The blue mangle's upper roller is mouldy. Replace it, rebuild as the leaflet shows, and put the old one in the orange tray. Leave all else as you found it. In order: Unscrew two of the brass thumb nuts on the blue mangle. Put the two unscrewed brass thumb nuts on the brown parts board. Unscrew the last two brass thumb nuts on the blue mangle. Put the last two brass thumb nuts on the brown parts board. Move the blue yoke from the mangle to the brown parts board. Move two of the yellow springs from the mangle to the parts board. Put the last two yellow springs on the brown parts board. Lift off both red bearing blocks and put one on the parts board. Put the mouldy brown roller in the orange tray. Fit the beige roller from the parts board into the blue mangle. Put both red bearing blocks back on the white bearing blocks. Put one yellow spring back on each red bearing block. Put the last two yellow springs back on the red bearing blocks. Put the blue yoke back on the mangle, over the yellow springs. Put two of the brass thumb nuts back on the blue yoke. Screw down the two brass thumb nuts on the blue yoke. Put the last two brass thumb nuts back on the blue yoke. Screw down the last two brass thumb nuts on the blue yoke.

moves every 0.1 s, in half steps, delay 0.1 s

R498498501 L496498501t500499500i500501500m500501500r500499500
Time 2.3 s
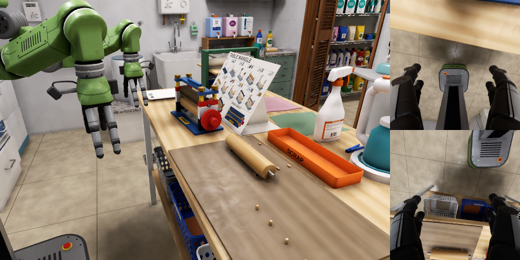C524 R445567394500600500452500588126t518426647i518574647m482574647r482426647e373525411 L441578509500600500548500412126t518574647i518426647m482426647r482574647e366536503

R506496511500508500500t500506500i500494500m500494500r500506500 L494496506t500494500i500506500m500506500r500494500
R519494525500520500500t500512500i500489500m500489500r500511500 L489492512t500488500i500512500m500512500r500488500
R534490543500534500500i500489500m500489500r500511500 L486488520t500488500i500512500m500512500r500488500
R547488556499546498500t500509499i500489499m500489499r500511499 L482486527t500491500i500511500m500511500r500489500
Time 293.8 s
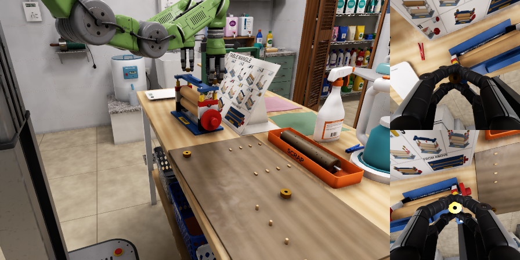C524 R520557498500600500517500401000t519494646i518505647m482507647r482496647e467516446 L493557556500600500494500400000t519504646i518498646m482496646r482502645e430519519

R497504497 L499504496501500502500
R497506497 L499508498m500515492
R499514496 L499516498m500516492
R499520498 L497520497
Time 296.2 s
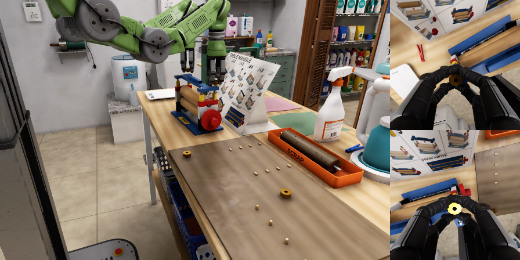C524 R521558498500600500517500401000t519494646i518501645m482506646r482499646e468520446 L493558555500600500487500401000t519506647i518500645m482496646r482502646e429520518

Rt499507497r500509496 L484494508500538500500t499490496i500506497m500511495r500491495
L486496509500538500500
R499498498 L486500509500538500500t500486494i500513494m500516492r500485492
Ri500491496 L486500509500538500500r500485493
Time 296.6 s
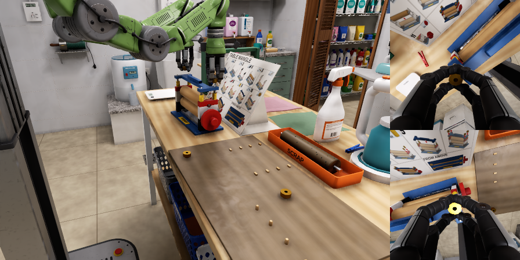C524 R520557498500600500517500401000t519494646i518502645m482506646r482499646e468519447 L490557557500600500460500408000t519505647i518500645m482496647r482502646e428518519

Rm500489495r500509495 L486500507500538500500
L486498507502538499500
L486498507502540499500i500514493r500485492
L486496507500540500500t499497499i500497501m500501500r500502500
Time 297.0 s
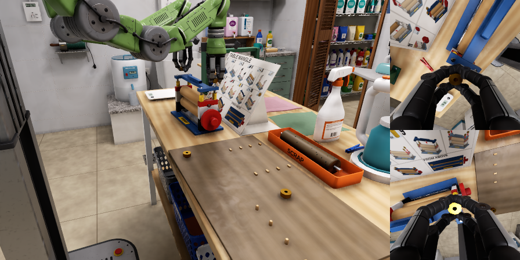C524 R520557498500600500517500401000t519494647i518502646m482506646r482499646e468519447 L487557560500600500435500424000t520506648i518500646m482495647r482502646e425518519

L486498507500538500500
L486502509500538500500t499487493i500514493m500516492r500485492
L488504508500538500500i500516492
L489508506500532500500t499489494
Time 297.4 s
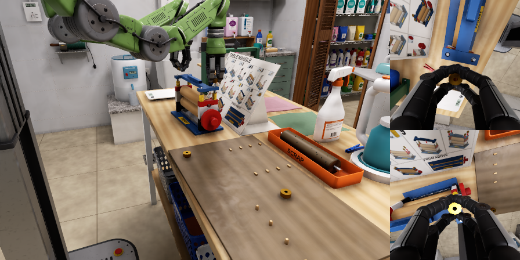C524 R520557498500600500517500401000t519494647i518502646m482506646r482499645e468519447 L485558562500600500416500446000t519505647i518498646m482496647r482502646e424517519

L491516503501524502500
L493524498500512500500
L497526497
L500516494502500499500
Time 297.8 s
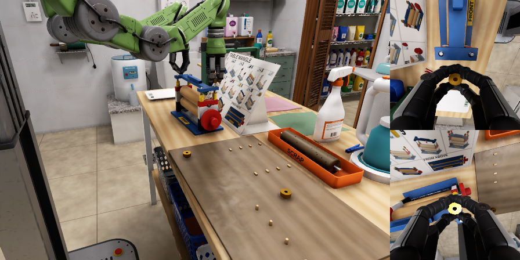C524 R520557498500600500517500401000t519494647i518502646m482506646r482499645e468519447 L483562563500600500409500459000t519505647i518498647m482495647r482502646e422518519

L501504491
L502500489
L500498489
L501498491
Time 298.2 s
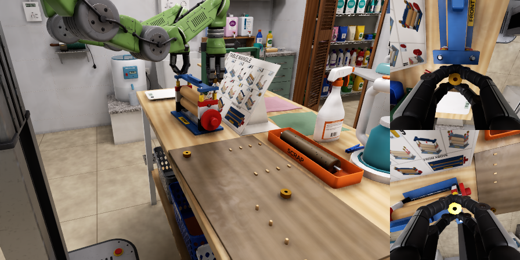C524 R520557498500600500517500401000t519494647i518502646m482506646r482499645e468519447 L484564562500600500409500459000t519505647i518498647m482495647r482501646e422520519

L501498491
hold
hold
hold
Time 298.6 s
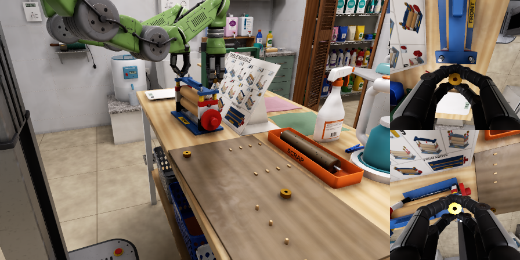C524 R520557498500600500517500401000t519494647i518502646m482506647r482499645e468519447 L484564561500600500409500459000t519505647i518498647m482495647r482501646e422520518

L499486496
L499474496500498500500
L502464495500484500500
L507460491500468500500
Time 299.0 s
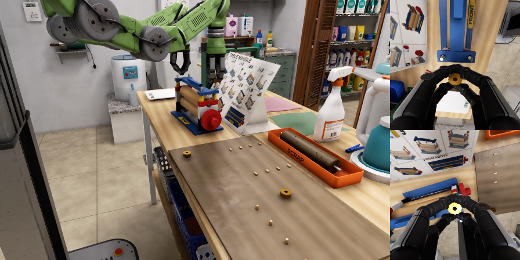C524 R520557498500600500517500401000t519494647i518502646m482506646r482500645e468519447 L485561561500600500410500457000t519505647i518498647m482495647r482501646e422519518

L517466488500446500500e521480505
Rr500507496e503504501 L522476484498430501500e523480505
Rr500509496 L526486482498422501500m500517491e525490504
L524494483500420500500
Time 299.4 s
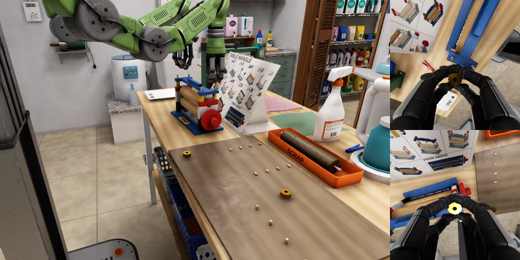C524 R520557498500600500517500401000t519494647i518502646m482506646r482499645e468519447 L489555559500600500436500423000t519505647i518498647m482495647r482501646e426515519

L523500486500426500500
Rr500507496 L520508484500434500500
Rr500509496 L512512487500450500500
Rr500508496 L507512491500468500500
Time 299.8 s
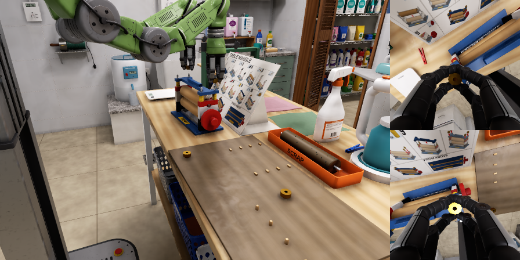C524 R520557498500600500517500401000t519494647i518502646m482506646r482499645e468520447 L494556556499600499483499401000t519505647i518498647m482495647r482501646e430517519

Rr500508496 L502506495502484499500
Rt500508496i500490495m500489495r500510495
hold
hold
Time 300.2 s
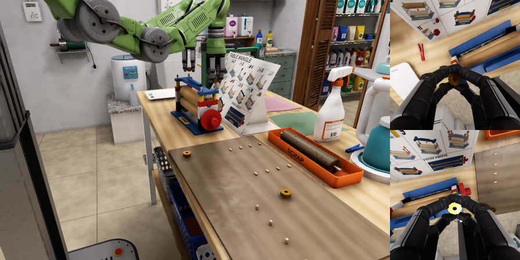C524 R520557498500600500517500401000t519494647i518502646m482506647r482499646e468520447 L495557556500600500494500400000t519505647i518498647m482495647r482501646e431519519

Rm500488494
Ri500491496m500489495r500509496
hold
Rt499507497
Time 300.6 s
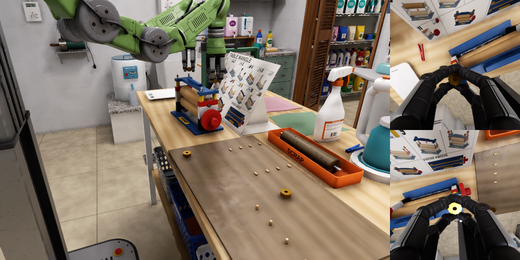C524 R520557498500600500517500401000t519494646i518502646m482506647r482500646e468520447 L495557556500600500494500400000t519505647i518498647m482495647r482501646e431519519

hold
hold
R497500497r500507496 L496502495
R497504497 L494504496
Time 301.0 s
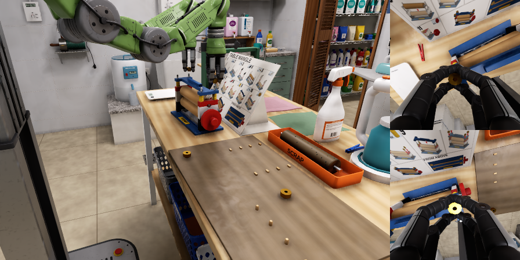C524 R520557498500600500517500401000t519494647i518502646m482506647r482500646e468520447 L495557556500600500494500400000t519505647i518498647m482495647r482501646e431519519

R497508497t500508497r500510495 L495508498
R499510496i500490495m500489495 L497510499
R499516496i500492495m500490495r500508495 L497518497
R497524497i500491495r500510495 L497522497
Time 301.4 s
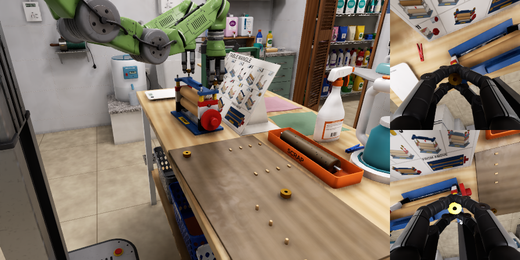C524 R520559498500600500517500401000t519494647i518502646m482506647r482499646e468521447 L494560556500600500494500400000t519505647i518498647m482495647r482501646e430520519

R497516497t499508496 L499516496
Ri500490496m500489495
Rt499508496i500489495m500488494r500510495
R499498496i500488495m500487494r500511495
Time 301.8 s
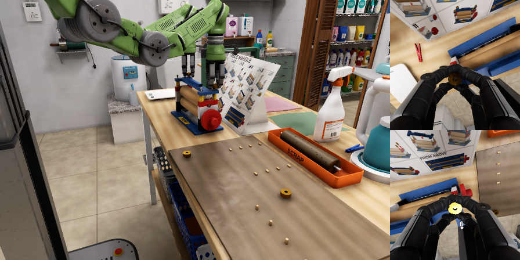C524 R520563498500600500517500401000t519495646i518502646m482506646r482500646e467522446 L494563555500600500494500400000t519505647i518498647m482494647r482501646e430523518

Ri500489495m500488494r500510495
R499498496502504499500t499509496i500487494m500486494r500512494 L499496496500504500500
R499498496502542499500t499510495i500486493m500485493r500513493 L499498496500542500500
R499498496500586500500t500507497i500492496m500490496r500506496 L499498496499586498500
R499498496500608500500m500489495 L499498496499608498500
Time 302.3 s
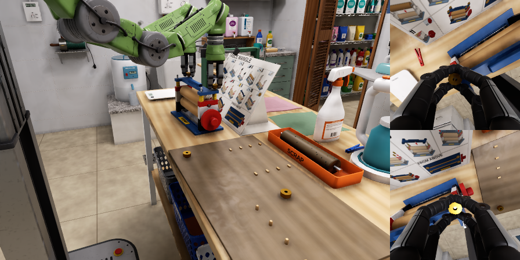C524 R520563498500600500495500400000t519494647i518502646m482507647r482500646e467522446 L494563555500600500473500404000t519504647i518498647m482495647r482501646e430523518

R499498496500610500500t500510495i500487493m500484492r500512494 L499496496500610500500
R499498496500612500500t499511495i500486493m500483492r500513494e502496499 L499496496500612500500
R499498496500614500500 L499498496500612500500t499498499i500504498m500505498r500498499
R499498496502612499500t499510495i500488493m500485492r500510494 L497498497501612497500i500503497
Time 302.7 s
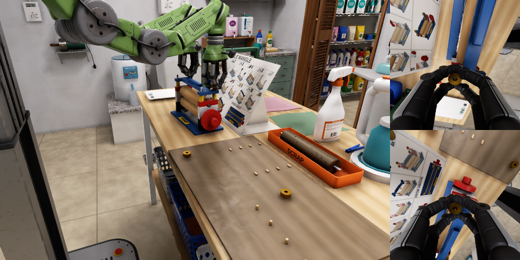C524 R520563498500600500423500436000t519494647i518502646m482507647r482500646e467521446 L494563555500600499411500455000t519503646i518497647m482496646r482502646e429520518

R497498497502612499500t500511494i500486492m500483491r500513493 L497498497501612497500t499498499i500504497r500497498
R497498497500612500500t500509496i500490495m500486493r500508495 L497498497500612500500t499497499i500505497m500505498r500495498
R499498496500612500500t500511495i500486493m500483492r500513494 L499496496500612500500t499495498i500508496m500507496r500493496
R499498496500612500500e502490499 L499496496500612500500
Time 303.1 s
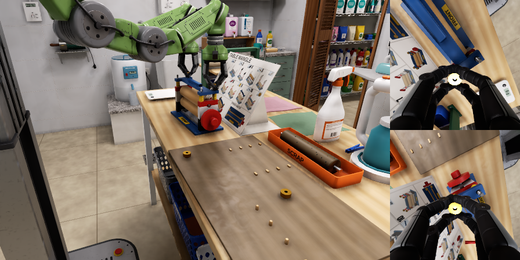C524 R520563498500600500401500514000t519494647i518502646m482507647r482500645e466519445 L494563555500600499407500536000t519503646i518496647m482497646r482503646e428517518

R497498497500612500500 L497496497502612499500t499497498i500506497m500506497r500494497
R497498497500612500500 L499496496501612497500t499496498i500508496m500507497r500493497
R497498497502612499500r500513493 L497496497499612498500i500510496m500508497r500491496
R499498496502612499500e503494501 L497496497500612500500t499494498i500511495m500509496r500489495
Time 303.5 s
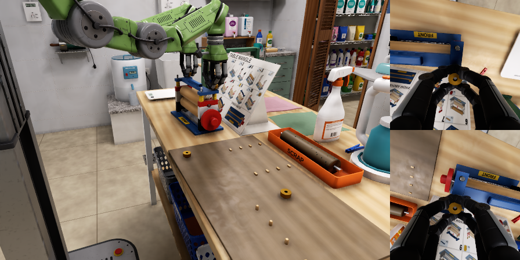C524 R520563498500600500444501583000t519493647i518502646m482508648r482501646e466517445 L494563555500600500464501593000t519502646i518496647m482497646r482504647e428513517

R499498496502612499500t499509496i500491495m500487494r500506496 L497496499502612499500t499491496i500518492m500514493r500482492
R497498497500612500500t499512494i500486493m500482491r500513493 L497496499501612497500
R497498497500612500500 L497496499500612500500
R499498496502612499500e503490501 L499498496500612500500t499491495i500519490e504474501
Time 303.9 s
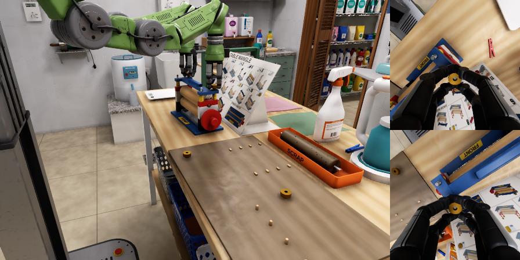C524 R520563498500600499524500597000t519494647i518502646m482508648r482500645e466515445 L494563555500600499546500589000t519502646i518496648m482497646r482504647e427509517

R499498496502612499500e502500499 L499498496501612497500e503486501
R499498496502612499500 L497498497501612497500
R499498496502612499500e502494499 L497498499502612499500r500482490e505500502
R499498496502612499500 L499498498500614500500
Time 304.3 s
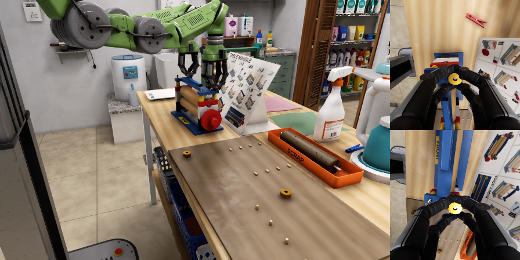C524 R520563498501600500588499547000t519493647i518502646m482508648r482501645e466513444 L494563555500600500597500526000t519502646i518496648m482497646r482504648e427506517

R499498496500612500500t500509496i500490495m500485493r500508496 L499498498500612500500e505504502
R499498496500612500500t500512494i500486492m500482491r500513493 L499498496499612498500
R499498496502614499500t500512494 L499498496501612497500r500482491e503502501
R499498496502614499500t499508496i500491495m500487494r500508496 L499498496501612497500t499495497i500513493m500509495r500488493
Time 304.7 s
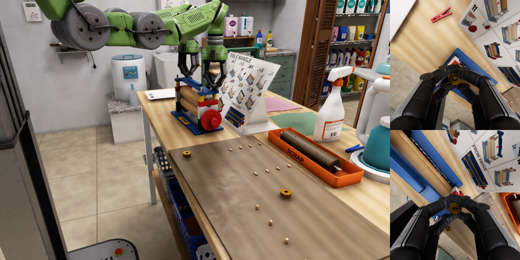C524 R520563498501600500594499466000t519493647i518502646m482507647r482500645e465510444 L494563555500600499584500445000t519502646i518496648m482497646r482504647e427506517

R499498496500602500500t499499498i500503498m500498497r500496499 L499498496500602500500t499504500i500501497m500498499r500500498e505502502
R499498496500528500500t499493500i500512501m500506499r500487501 L499498496500530500500t499511501i500491499m500489500r500509499
R497498497500442500500t500493500i500513501m500508500r500485501e503496503 L499498496500444500500t499513501i500489500m500488501r500511500
R497496497500398500500i500512502m500509501r500485502 L497496497500400500500t500512501i500488500m500488501r500512500
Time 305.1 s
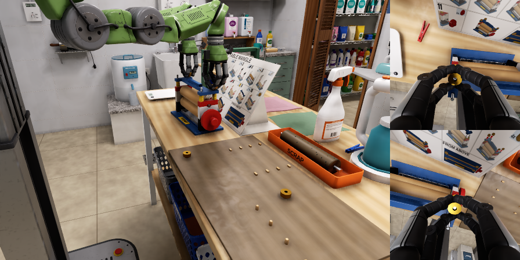C524 R520563498500600500572499431001t518489646i518507645m482509646r482495645e465507444 L494563555500600500554500416000t518508646i518493646m482493646r482507646e427507517

R497496499500390500500i500507501m500504500 L497498497500390500500t500505500i500493500r500508501
R499498498500390500500t500499500i500502500m500501500r500497501 L497498499501388502500t500501500i500497500m500498500r500502500
R499500496500388500500r500501500 L499498498501390502500t500498500i500500501e508508504
R499500496500388500500i500499500 L499498498500390500500i500501500m500501500
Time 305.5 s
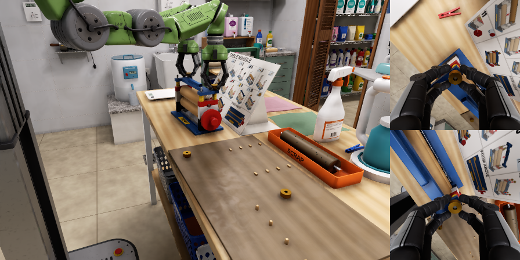C524 R520563498501600500600499505014t519486647i518516647m482515646r482484647e465508444 L494563555500600500598500482016t518516646i518484646m482484646r482516646e427511517

R497498497500390500500 L499500496500390500500t500499500r500499500
R497496499500390500500 L499498496500390500500
R497500497498388501500 L497498497499390503500
R499500496498388501500 L497498497499388503500
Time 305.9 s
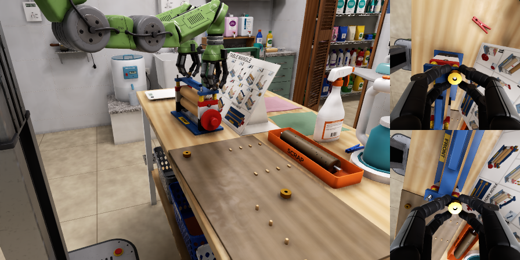C524 R520563498501600500564499577013t519485647i518515647m482515647r482485646e465512444 L494563555500600500580500560013t518514646i518485646m482485646r482515646e428514517

R499498498500390500500 L499498498500390500500
R499498498500390500500 L499498498500390500500
R499498496500390500500 L497498499501390502500
R497498497500390500500 L497498497501390502500
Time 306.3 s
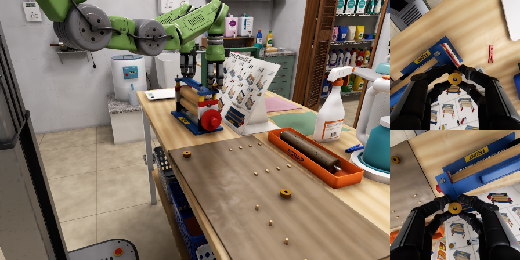C524 R520563498500600500486500599013t519485647i518515647m482515647r482485646e466515445 L494563555500600499510501599013t518514646i518485646m482485646r482515646e429518518

R497498497500390500500 L499498496500390500500
R499498498500390500500 L499498496500390500500
R499498498499388498500 L499498498498390501500
R499498496499388498500 L499498498498390501500
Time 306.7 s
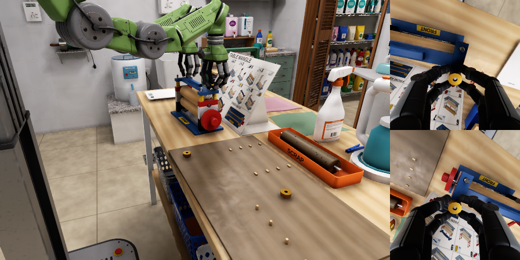C524 R520563498500600500418500557013t519485647i518515647m482515647r482485646e466517445 L494563555500600500434500575013t518514646i518485646m482485646r482515646e429522518

R497498497498390501500 L497498499501390502500
R497498497498390501500 L497498497501390502500e505502502
R497498497500390500500e503502503 L497498497500390500500e503496501
R499498496500390500500e503496501 L497498497500390500500e503494501
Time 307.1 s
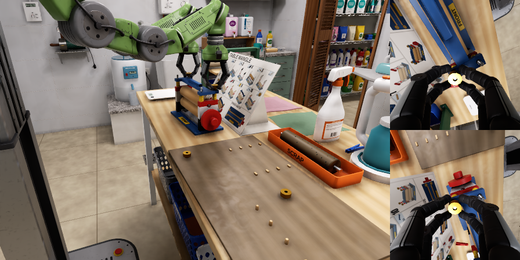C524 R520563498500600500402500478013t519485647i518515647m482515647r482485646e467519445 L494563555500600500400500502013t518514646i518485646m482485646r482515646e430524519

R499498496500388500500 L497498497500390500500
R497498497500388500500 L499498496500390500500e505500502
R497498499500390500500t500502500i500497500m500498500r500502500 L499498498500390500500t500498500i500502500m500502500r500498500
R499498498500388500500t500505500i500495500m500495500r500505500 L499498498500388500500t500495500i500504500m500504500r500496500
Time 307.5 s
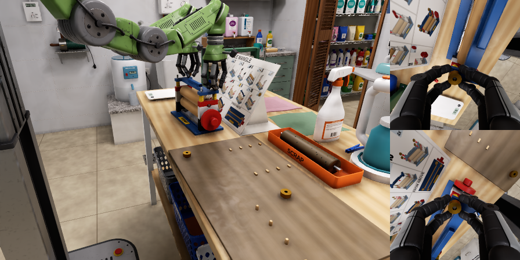C524 R520563498500600500450500413013t519485647i518515647m482515647r482485646e467519446 L494563555500600500430500429013t518514646i518485646m482485646r482515646e430524519

R499498496500394500500t500505500i500495500 L497496499500394500500i500504500m500504500r500496500
R499498496502430499500t500505500i500494500m500495500r500505500 L497496497500432500500t500495500i500504500m500504500r500495500
Rt500505500i500494500m500495500r500505500 L499498496500474500500t500495500i500504500m500504500r500495500
R497498497500496500500t500505500i500494500m500495500r500505500 L499498496t500495500i500504500m500504500r500495500
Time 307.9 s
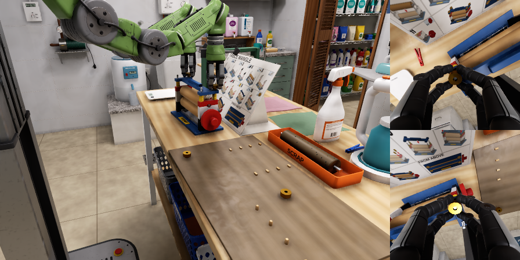C524 R520563498500600500510500401002t519491647i518509647m482510647r482490647e467521446 L494563555500600500484500401003t518509647i518489646m482489646r482510646e431527519

Rt500504500m500495500r500505500 L497496497500500500500t500496500i500505500m500505500r500495500
Rt500504498i500493497m500494498r500506498 Lt501500500i500505500m500505500r500495500
Rt500509496i500487494m500488495r500511495 Lt500497498i500503498m500503498r500497498
Rr500511495 Lt500493496i500508495m500508495r500492495
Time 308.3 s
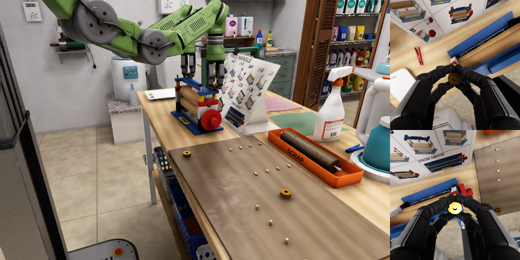C524 R520563498500600500510500401000t519494647i518506647m482507647r482493647e467521446 L494563555500600499485500401000t519507647i518493647m482493647r482507647e431526519

Rt500509496i500487494m500488494r500512494 Lt500490495i500512493m500512493r500488493
Rr500511495 L498498494
L497496492i500511495
Re503514503 Lr500489495
Re503514503 Lt499493497i500510496m500510496r500491496
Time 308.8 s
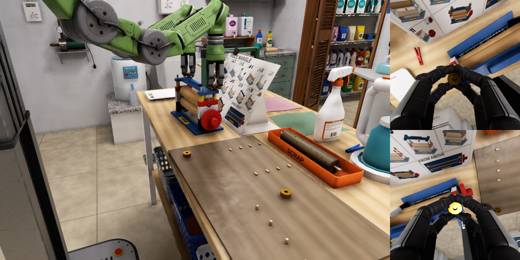C524 R520563498500600500510500401000t519495647i518506647m482506647r482494647e467521446 L494563555500600500485500401000t519505646i518493646m482493645r482505645e431527519

Lt499492496i500511495m500511495r500489495
Rt500509496i500486493m500487494r500513494 Lt499491496i500513494m500513494r500488494
R499498496500510500500t500508496i500487494m500488495r500511495 L498498494500510500500
R499498496500550500500e503500501 L498498494500550500500
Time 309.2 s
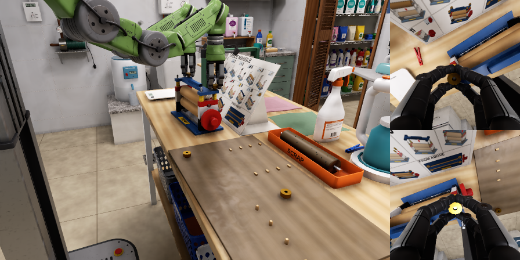C524 R520563498500600500509500400000t519495647i518506647m482506647r482494646e467522446 L494563555500600500484500401000t518505646i518493646m482493646r482505645e431527519

R499498496502592499500 L499498496500590500500
R499498496502610499500t500509496m500487494r500512495 L499496496500606500500
R499498496500612500500t500510496i500485493m500486493r500513494 L499496496499610498500m500513494r500487494
R499498496500612500500t500511495i500484492m500484492r500514493 L501498496499610498500
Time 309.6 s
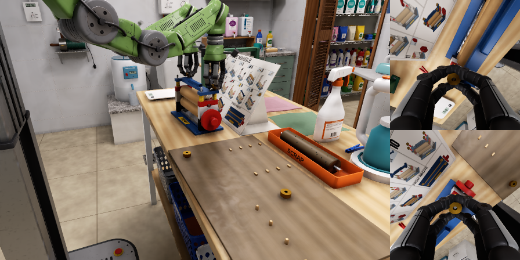C524 R520563498500600500447500415000t519495647i518506647m482506647r482495647e467522446 L494563555500600499428499430000t518502645i518495645m482493646r482505645e430525519

R497498497500614500500i500483492r500515493e502494499 L501498496501610497500
R497498497502614499500 L500496494501610497500t500493496i500511495
R499498496502612499500 L500496494500612500500
R497498497500612500500e503494501 L499496492500610500500t500492496e499474498
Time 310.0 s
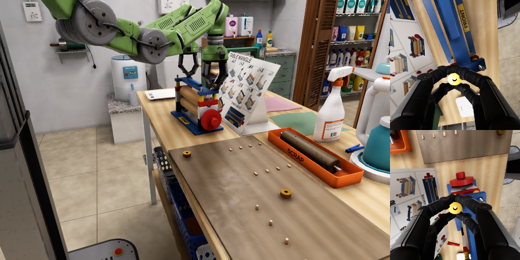C524 R520563499501600500401501484000t519495647i518505647m482506647r482495646e467520445 L494563555500600500400500505000t519503645i518496645m482497645r482502645e429522518

R497498497501612502500 L499496492499610498500m500510495
R497498497502612499500 L499496492499610498500
R498498494502612499500 L497496492502610499500
R499498496502612499500 L497496492502610499500
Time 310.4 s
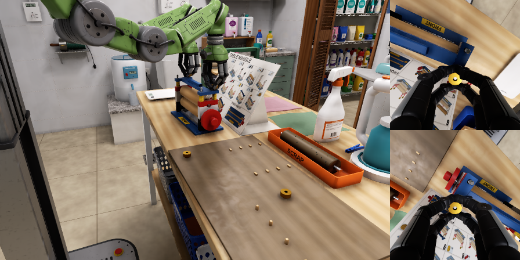C524 R520563498501600500422501562000t519495647i518505647m482506647r482495647e466519445 L494563555500600499436500577000t519503645i518496645m482498644r482504645e428517518

R499498496500612500500r500515492 L497498492499610498500
R497498497500612500500 L498498494499610498500
R497498497502612499500 L498498494500610500500
R499498496502612499500 L498496494500610500500
